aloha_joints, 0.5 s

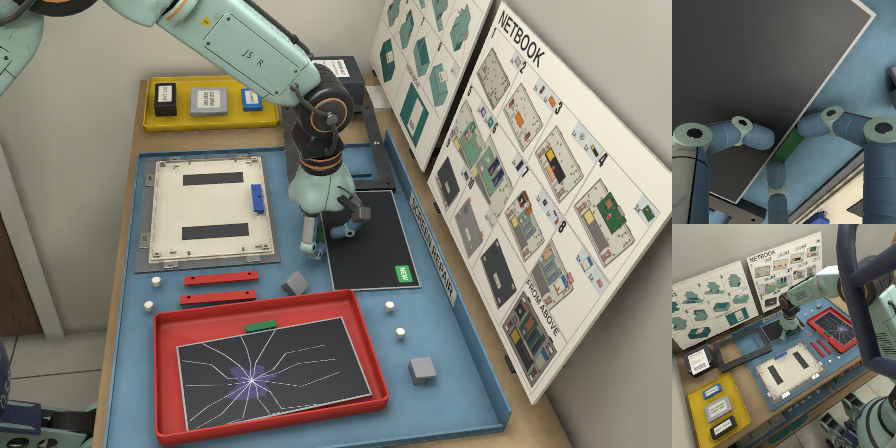R joints -6 26 95 1 43 -167, 520 62 12, 8 4 -100, -99 14 -7, 32, tips 0 -18 129, 26 7 132, -26 6 132. Torso joints 149. Base. Camera 297 -645 662, 25 73 -64, 96 -28 6
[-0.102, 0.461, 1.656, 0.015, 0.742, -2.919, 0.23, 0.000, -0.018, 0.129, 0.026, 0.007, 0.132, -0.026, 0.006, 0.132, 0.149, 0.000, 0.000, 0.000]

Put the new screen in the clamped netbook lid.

[-0.113, 0.425, 1.520, -0.041, 0.940, -2.891, 0.12, 0.000, -0.018, 0.129, 0.006, 0.004, 0.121, -0.007, 0.004, 0.122, 0.149, 0.000, 0.000, 0.000]
